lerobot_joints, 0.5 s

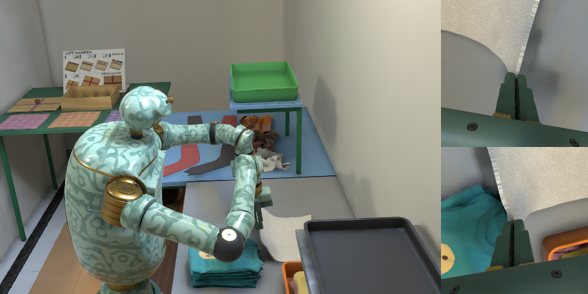R joints 84 22 -67 110 123 -138 39, 476 -64 131, 15 2 -99, 99 5 15, 3. L joints 81 44 -64 122 124 -133 33, 461 183 126, 14 1 -99, -99 -5 -14, 2. Torso joints 247. Base. Camera 424 -1491 1027, -4 92 -40, 100 2 -5
{"right_j1.pos": 83.7, "right_j2.pos": 22.0, "right_j3.pos": -67.0, "right_j4.pos": 110.0, "right_j5.pos": 122.8, "right_j6.pos": -138.2, "right_j7.pos": 39.3, "right_grip.pos": 2, "left_j1.pos": 81.1, "left_j2.pos": 43.7, "left_j3.pos": -63.9, "left_j4.pos": 121.7, "left_j5.pos": 124.0, "left_j6.pos": -133.2, "left_j7.pos": 33.5, "left_grip.pos": 2, "t1.pos": 246.7, "forward.pos": 0.0, "left.pos": 0.0, "turn_left.pos": 0.0}

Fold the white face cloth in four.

{"right_j1.pos": 84.1, "right_j2.pos": 22.0, "right_j3.pos": -67.3, "right_j4.pos": 110.0, "right_j5.pos": 123.5, "right_j6.pos": -138.2, "right_j7.pos": 39.2, "right_grip.pos": 0, "left_j1.pos": 81.5, "left_j2.pos": 43.9, "left_j3.pos": -64.2, "left_j4.pos": 121.9, "left_j5.pos": 124.8, "left_j6.pos": -133.1, "left_j7.pos": 33.6, "left_grip.pos": 0, "t1.pos": 246.7, "forward.pos": 0.0, "left.pos": 0.0, "turn_left.pos": 0.0}
